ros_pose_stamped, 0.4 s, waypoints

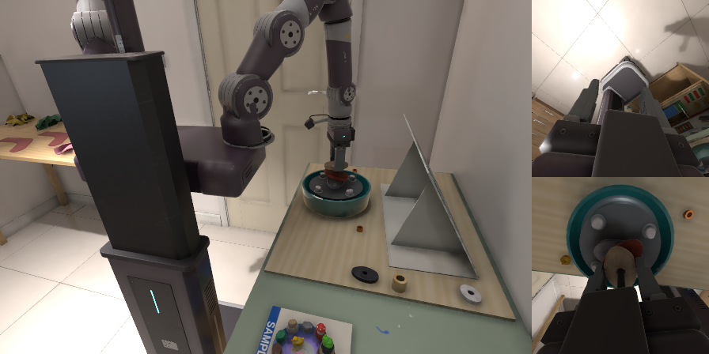R 272 -397 949, 0 1 -100, -95 -30 0, 48. L 296 356 1006, 0 0 -100, 58 -82 0, 66. Base. Camera -603 -441 1367, 84 27 -47, 28 -96 -6
right_pose: {position: {x: 0.2717, y: -0.3970, z: 0.9494}, orientation: {x: -0.807, y: 0.591, z: 0.004, w: 0.002}}
right_gripper: {position: 0.0476}
left_pose: {position: {x: 0.2957, y: 0.3556, z: 1.0060}, orientation: {x: 0.953, y: 0.303, z: -0.001, w: 0.000}}
left_gripper: {position: 0.0657}
base: {forward: 0.0000, left: 0.0000, turn_left: 0.000}

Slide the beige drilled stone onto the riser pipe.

right_pose: {position: {x: 0.2714, y: -0.3968, z: 0.9432}, orientation: {x: -0.807, y: 0.591, z: 0.001, w: 0.001}}
right_gripper: {position: 0.0376}
left_pose: {position: {x: 0.2954, y: 0.3560, z: 1.0059}, orientation: {x: 0.953, y: 0.303, z: 0.000, w: 0.000}}
